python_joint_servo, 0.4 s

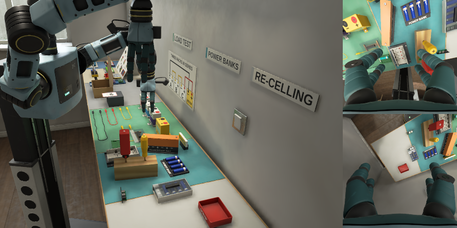R joints 152 29 -138 62 -41 108 108, 482 -280 557, 0 0 -100, 0 100 0, 112, tips 19 -66 131, 19 66 131, -19 66 131, -19 -66 131. L joints 117 28 -109 104 -70 83 -13, 433 85 294, 0 7 -100, 12 -99 -7, 65, tips 19 41 131, 19 -41 131, -19 -41 131, -19 40 131. Torso joints 818. Base. Camera 630 -996 762, -8 90 -42, 99 10 3
right.servo_j([2.660, 0.501, -2.408, 1.090, -0.720, 1.883, 1.889])
right.gripper.move(0.112)
right.move_thumb(0.019, -0.066, 0.131)
right.move_index(0.019, 0.066, 0.131)
right.move_middle(-0.019, 0.066, 0.131)
right.move_ring(-0.019, -0.066, 0.131)
left.servo_j([2.038, 0.496, -1.902, 1.819, -1.223, 1.451, -0.223])
left.gripper.move(0.065)
left.move_thumb(0.019, 0.041, 0.131)
left.move_index(0.019, -0.041, 0.131)
left.move_middle(-0.019, -0.041, 0.131)
left.move_ring(-0.019, 0.040, 0.131)
torso.move(0.818)
base.move(0.000, 0.000, 0.000)

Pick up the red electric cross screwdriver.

right.servo_j([2.661, 0.502, -2.408, 1.092, -0.720, 1.882, 1.890])
left.servo_j([2.035, 0.218, -1.810, 1.818, -1.164, 1.363, 0.193])
left.gripper.move(0.066)
left.move_ring(-0.019, 0.041, 0.131)
